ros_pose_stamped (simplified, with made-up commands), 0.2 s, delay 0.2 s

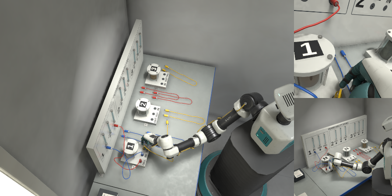R 590 -396 71, 37 -2 -93, 2 -100 3, 11, tips 15 29 124, 16 65 125, 6 44 73, -10 41 65, -21 39 58. Base. Camera 909 232 1762, -26 -47 -85, -86 50 -1
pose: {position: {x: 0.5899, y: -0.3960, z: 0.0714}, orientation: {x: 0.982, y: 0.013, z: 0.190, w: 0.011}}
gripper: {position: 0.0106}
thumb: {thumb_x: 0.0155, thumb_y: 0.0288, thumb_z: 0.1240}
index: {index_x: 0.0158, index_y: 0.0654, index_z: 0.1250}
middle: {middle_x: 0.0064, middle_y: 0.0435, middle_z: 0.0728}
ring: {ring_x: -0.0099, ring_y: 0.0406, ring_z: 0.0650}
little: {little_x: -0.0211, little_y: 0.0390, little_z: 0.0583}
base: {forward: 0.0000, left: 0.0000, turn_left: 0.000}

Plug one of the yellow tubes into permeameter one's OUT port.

pose: {position: {x: 0.5900, y: -0.3967, z: 0.0694}, orientation: {x: 0.982, y: 0.013, z: 0.190, w: 0.011}}
gripper: {position: 0.0006}
thumb: {thumb_x: 0.0152, thumb_y: 0.0354, thumb_z: 0.1236}
index: {index_x: 0.0156, index_y: 0.0577, index_z: 0.1247}
middle: {middle_x: 0.0064, middle_y: 0.0438, middle_z: 0.0743}
ring: {ring_x: -0.0099, ring_y: 0.0395, ring_z: 0.0659}
little: {little_x: -0.0212, little_y: 0.0387, little_z: 0.0602}
base: {forward: 0.0001, left: 0.0000, turn_left: 0.000}
